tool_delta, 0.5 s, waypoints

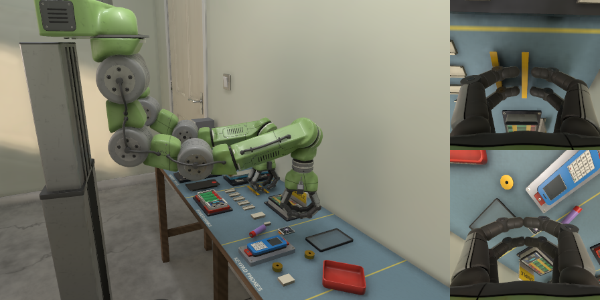R 219 490 854, 0 100 0, -97 0 24, 0, tips 18 -9 130, 18 4 130, -18 6 130, -18 -7 130. L 155 571 1213, 0 100 0, 91 0 42, 16, tips 18 16 131, 18 -16 131, -18 -16 131, -18 16 131. Base. Camera 580, 0 32 95, 100 0 0

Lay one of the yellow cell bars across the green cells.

R500500500t500501499i500498498m500497499r500503499 L500500503500500500484t500493500i500510500m500510500r500490500 B500500500
